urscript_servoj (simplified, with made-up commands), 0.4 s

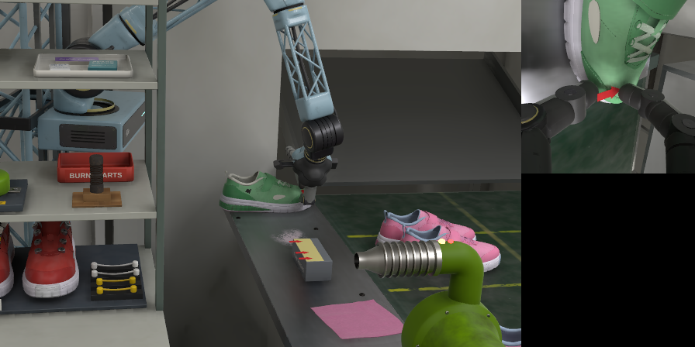R joints -7 50 -13 112 -114 -56 20, 617 144 65, -13 65 -75, -15 74 66, 20, tips 0 -22 176, 30 124 157, 0 21 178, -30 125 157. Torso joints 517. Base. Camera 610 -2107 802, -5 95 -30, 100 6 4
servoj([-0.1190, 0.8641, -0.2188, 1.9604, -1.9975, -0.9852, 0.3444])
rq_move(222)
set_thumb([0.000, -0.022, 0.176])
set_index([0.030, 0.124, 0.157])
set_middle([0.000, 0.021, 0.178])
set_ring([-0.030, 0.125, 0.157])
set_torso([0.517])
set_base([0.000, 0.000, 0.0000])

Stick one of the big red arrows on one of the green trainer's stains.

servoj([-0.2082, 0.8341, -0.2821, 1.9319, -2.0997, -0.9964, 0.5372])
rq_move(231)
set_thumb([0.000, -0.019, 0.175])
set_index([0.030, 0.124, 0.156])
set_middle([0.000, 0.017, 0.176])
set_base([0.000, 0.000, -0.0003])
